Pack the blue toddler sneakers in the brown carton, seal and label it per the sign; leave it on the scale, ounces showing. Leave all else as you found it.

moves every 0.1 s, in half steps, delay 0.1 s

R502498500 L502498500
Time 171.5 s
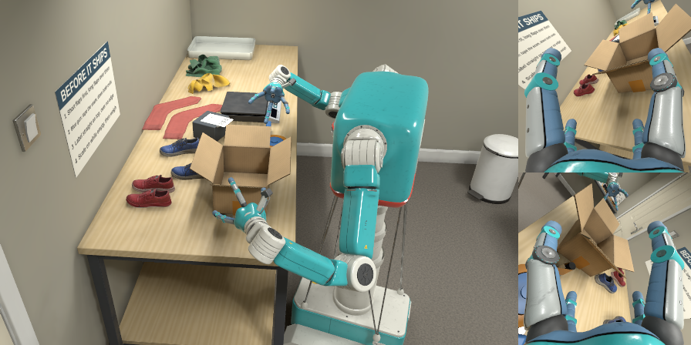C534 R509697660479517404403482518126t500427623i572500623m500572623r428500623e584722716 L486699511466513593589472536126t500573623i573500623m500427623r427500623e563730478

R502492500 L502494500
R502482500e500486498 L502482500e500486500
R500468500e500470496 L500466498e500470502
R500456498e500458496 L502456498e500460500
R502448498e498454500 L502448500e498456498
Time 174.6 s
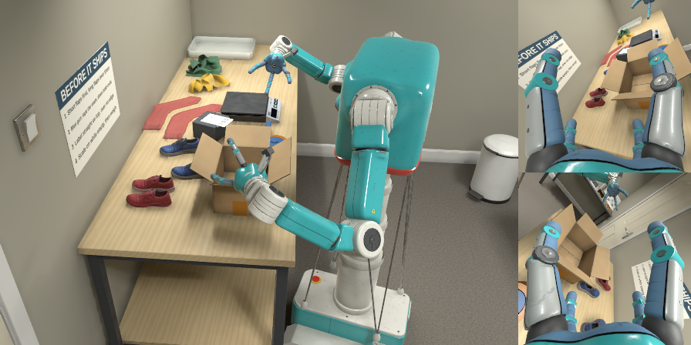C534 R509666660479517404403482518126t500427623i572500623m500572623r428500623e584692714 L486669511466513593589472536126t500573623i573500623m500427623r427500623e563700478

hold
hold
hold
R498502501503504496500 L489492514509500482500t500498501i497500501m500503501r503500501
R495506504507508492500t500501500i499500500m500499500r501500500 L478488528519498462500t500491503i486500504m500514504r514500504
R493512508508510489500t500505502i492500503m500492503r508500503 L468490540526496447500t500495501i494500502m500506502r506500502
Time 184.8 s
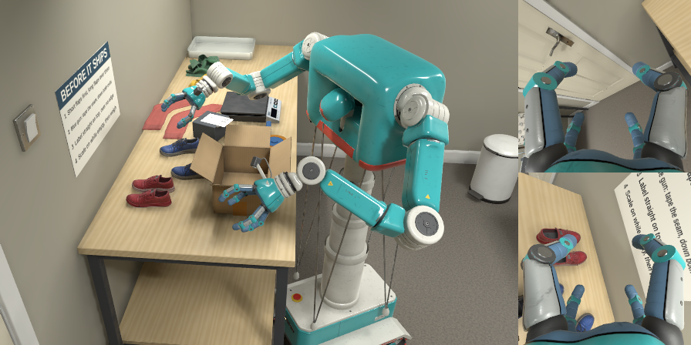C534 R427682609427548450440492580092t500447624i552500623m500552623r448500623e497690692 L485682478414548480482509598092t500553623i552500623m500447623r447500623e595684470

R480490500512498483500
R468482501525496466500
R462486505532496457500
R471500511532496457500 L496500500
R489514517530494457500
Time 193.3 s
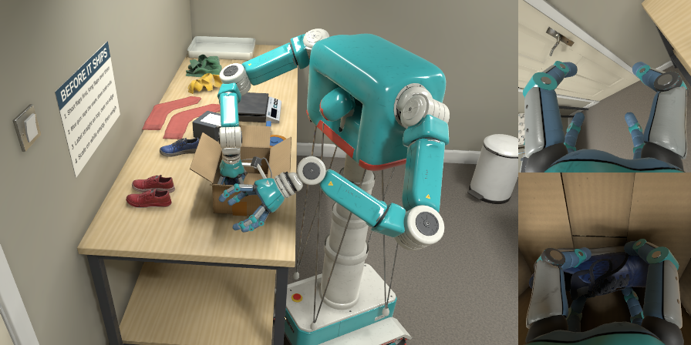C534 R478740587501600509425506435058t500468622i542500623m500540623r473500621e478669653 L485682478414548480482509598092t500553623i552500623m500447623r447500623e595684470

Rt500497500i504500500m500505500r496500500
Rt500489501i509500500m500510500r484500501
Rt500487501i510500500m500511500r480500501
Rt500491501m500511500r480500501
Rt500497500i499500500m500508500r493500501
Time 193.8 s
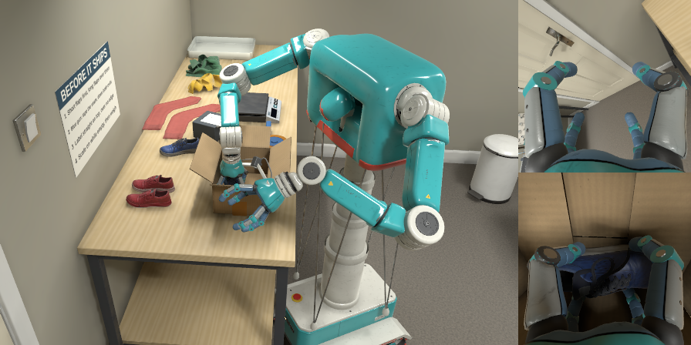C534 R478741587501600508425506435077t500457623i550500623m500548623r459500622e478669653 L485682478414548480482509598092t500553623i552500623m500447623r447500623e595684470

Rt500501500i495500500r501500500
Ri493500500m500501500r504500500
Rm500498500
hold
Rm500497500
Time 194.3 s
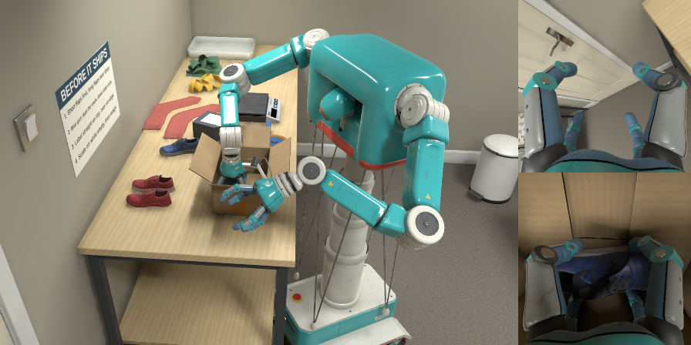C534 R478741587501600508425506435085t500455623i547500623m500554623r454500623e478669653 L485682478414548480482509598092t500553623i552500623m500447623r447500623e595684470

R500492500m500497500
R500460500
R500426500
R500410500m500498500
R502408500t500499500
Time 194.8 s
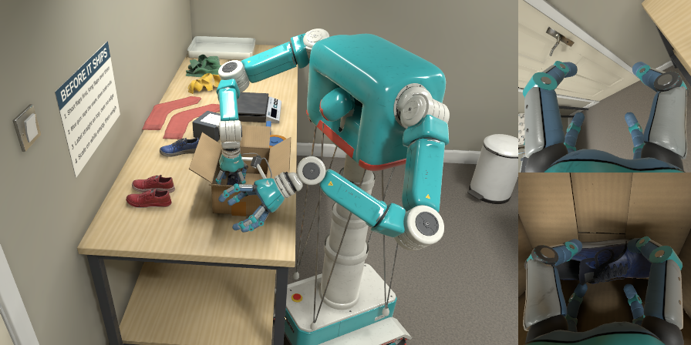C534 R477733587501600508425506435082t500455623i546500623m500550623r454500623e476665654 L485682478414548480482509598092t500553623i552500623m500447623r447500623e595684470

R502406500m500497500
R502404500i501500500r499500500e486444503
R500402500t500499500
R500400500t500498500i502500500r498500500
R502398500
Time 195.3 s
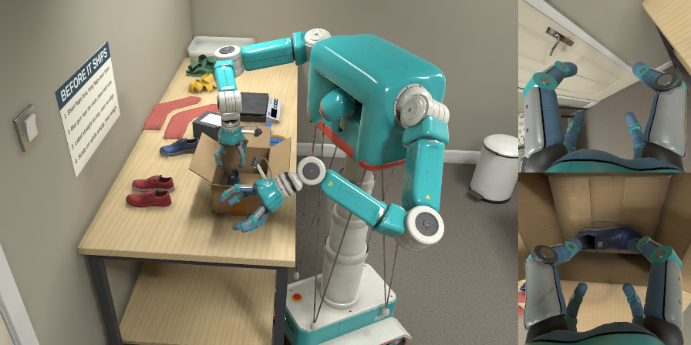C534 R477707587500600508425506435080t500454623i546500623m500547623r454500623e473651655 L485682478414548480482509598092t500553623i552500623m500447623r447500623e595684470

R497406508m500501500r498500500
R476448544500496500500
R454494585498494500500t500499500i501500500r498500500
R441516604498492500500m500501500r499500500
R441518604498492502500t500498500i502500500m500502500r498500500
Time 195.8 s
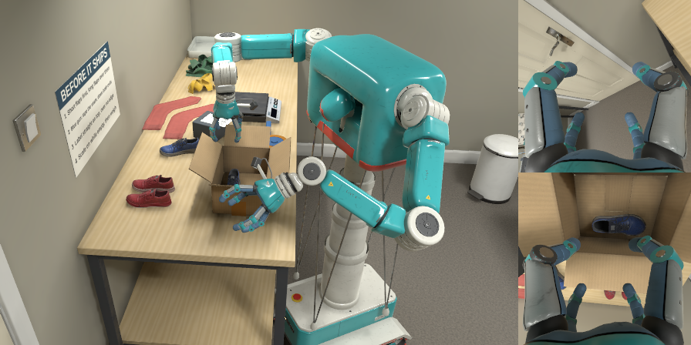C534 R472690596500600508426505433082t500452623i548500623m500548623r452500623e472642665 L485682478414548480482509598092t500553623i552500623m500447623r447500623e595684470

R443516602498492502500
R441516602498490502500t500498500i502500500m500502500r498500500
R439520602498490502500
R439522600496490502500t500498500i502500500m500502500r498500500e531490575
R437522598496488502500t500499500
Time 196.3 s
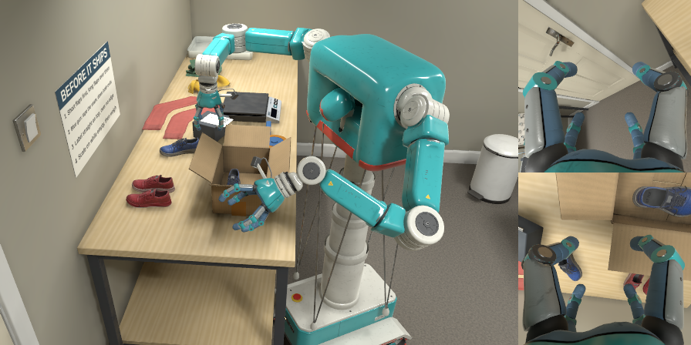C534 R455696625498600505432502426086t500450623i550500623m500550623r450500623e478642691 L485682478414548480482509598092t500553623i552500623m500447623r447500623e595684470

R437524596496488502500t500498500i503500500m500502500r498500500
R434528592496486502500i502500500m500502500
R432534589496482504500
R427544577495478507500
R430548563495476507500
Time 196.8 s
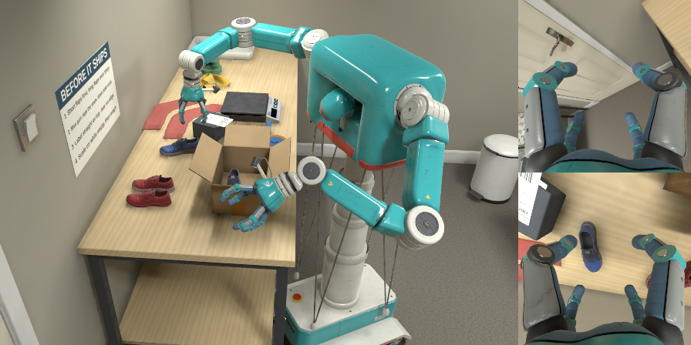C534 R436704650495600501443498418091t500448623i552500623m500552623r448500623e485642705 L485682478414548480482509598092t500553623i552500623m500447623r447500623e595684470

R457530536496484504500
R487508511
R502498500500498502500
hold
R502504500
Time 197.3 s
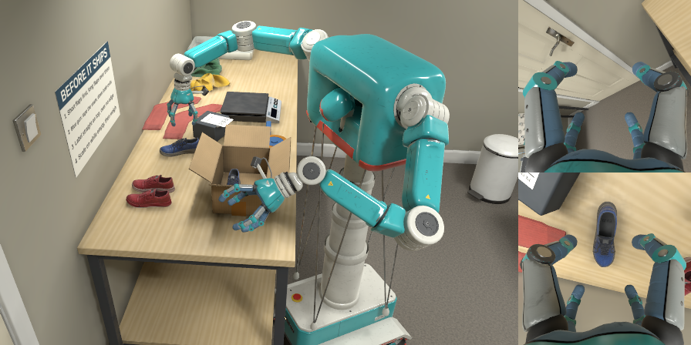C534 R426711659492600497453494412091t500447623i552500623m500552623r448500623e486645706 L485682478414548480482509598092t500553623i552500623m500447623r447500623e595684470

R502538498500504500500
R502574498500506500500
R502588498500504500500e494538482
R502584500500504500500
R502570500500504502500
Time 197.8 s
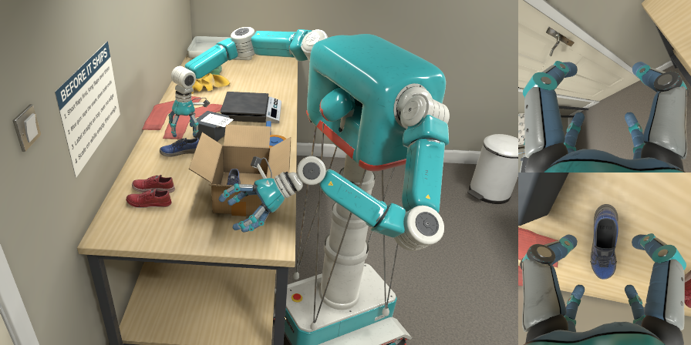C534 R426725658492600497450494413091t500447623i552500623m500552623r448500623e485652704 L485682478414548480482509598092t500553623i552500623m500447623r447500623e595684470

R502558500
R500546500500502500500
R502536500
R502518500
hold
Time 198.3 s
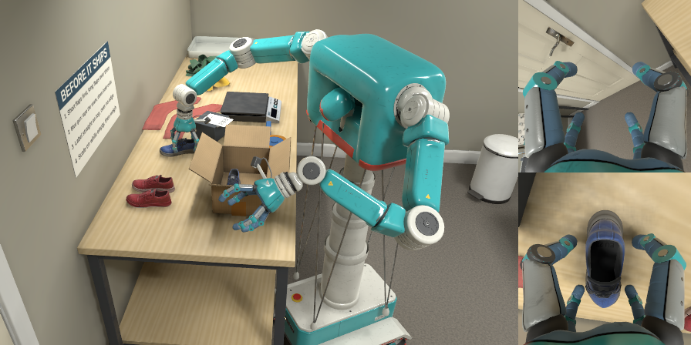C534 R426741658492600498448494415091t500447623i552500623m500552623r448500623e485660699 L485682478414548480482509598092t500553623i552500623m500447623r447500623e595684470

hold
Rt500505500i496500500m500496500r505500500
Rt500513500i488500500m500488500r512500500
Ri488500500m500488500r512500500
Ri488500500m500488500r512500500
Rt500508500i488500500m500488500r499500500
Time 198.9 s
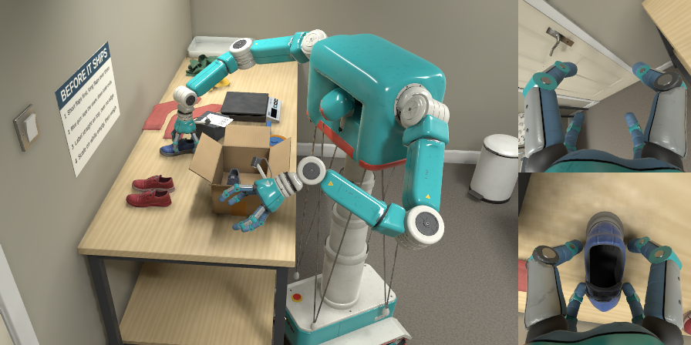C534 R426742658492600498448494415072t500458623i544500623m500544623r456500623e485661699 L485682478414548480482509598092t500553623i552500623m500447623r447500623e595684470

Rt500511500i488500500m500488500
Rt500512500i501500500m500501500
Rt500504499i494500499m500495499r510500499
Rt500512496i480500494m500482494r523500496
Rt500519492i468500487m500468487r533500490
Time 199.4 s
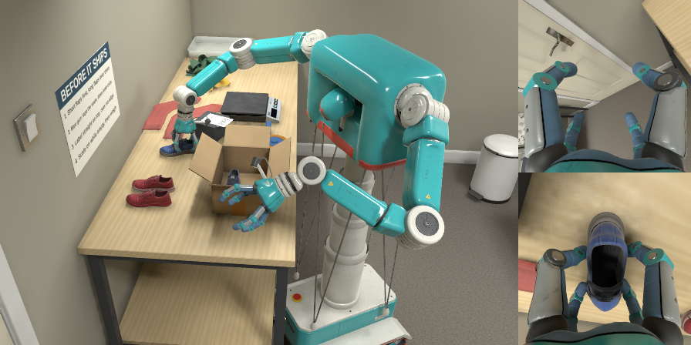C534 R426742658492600498448494415056t500466624i537500624m500536624r457500623e485661699 L485682478414548480482509598092t500553623i552500623m500447623r447500623e595684470

Rt500522491i467500485m500468486r532500489
Rr531500488
Ri471500486m500474487r531500488
Ri473500487m500475488
Rm500476488
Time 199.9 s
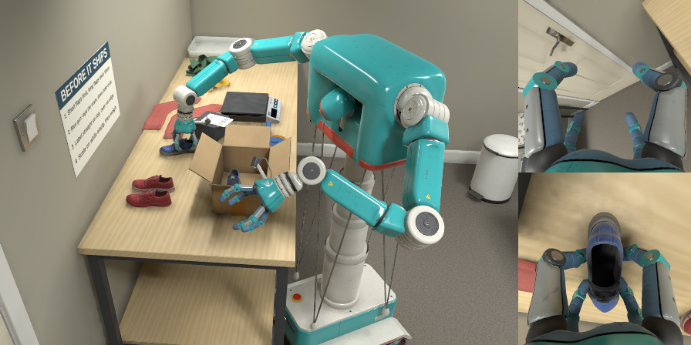C534 R426742658492600498448494415044t500470622i530500622m500527622r464500623e485661699 L485682478414548480482509598092t500553623i552500623m500447623r447500623e595684470

R500492502500500502500
R500460500
R500424500
R502406500
R502404500
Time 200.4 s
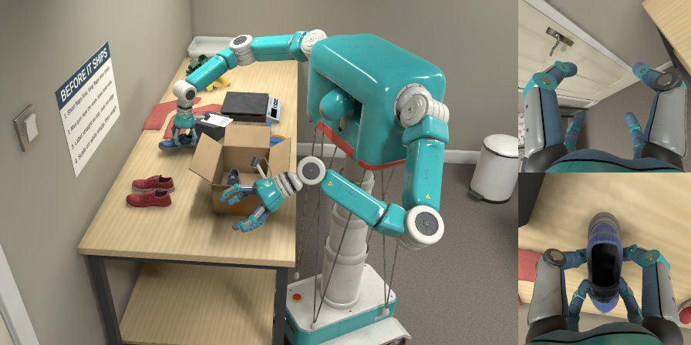C534 R426734658491600498448494415043t500470622i530500622m500527622r464500622e485656702 L485682478414548480482509598092t500553623i552500623m500447623r447500623e595684470

R500402500500496500500
R500396500500492500500
R502390498500488500500e503446512
R504390498500486498500e503446508
R511402489500482498500
